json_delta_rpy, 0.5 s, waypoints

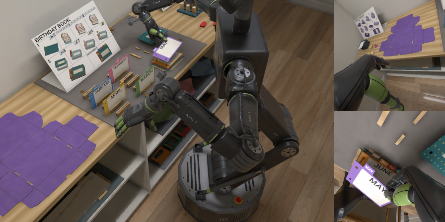R 327 -407 895, -82 55 -16, 10 -15 -98, 0, tips 15 43 123, 19 54 125, 3 52 125, -12 52 120, -28 49 109. L 402 390 1098, 0 0 -100, -100 0 0, 96, tips 15 12 123, 21 -106 124, 4 -106 125, -13 -107 122, -28 -104 102. Base. Camera 274 1145 1990, 2 -69 -73, -100 -2 -2

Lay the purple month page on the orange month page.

{"right": {"position": {"x": -0.2, "y": 1.0, "z": -11.4}, "rotation": {"roll": 1.5, "pitch": -0.3, "yaw": 0.3}, "thumb": {"thumb_x": -0.2, "thumb_y": 28.7, "thumb_z": -15.9}, "index": {"index_x": -0.3, "index_y": -21.2, "index_z": -10.9}, "middle": {"middle_x": 1.3, "middle_y": -10.2, "middle_z": -5.4}, "ring": {"ring_x": 0.2, "ring_y": -1.2, "ring_z": -0.5}, "little": {"little_x": 0.1, "little_y": 0.0, "little_z": 0.0}}, "left": {"position": {"x": -0.1, "y": -0.2, "z": 0.1}}, "base": {"forward": 0.0, "left": 0.2, "turn_left": 0.0}}
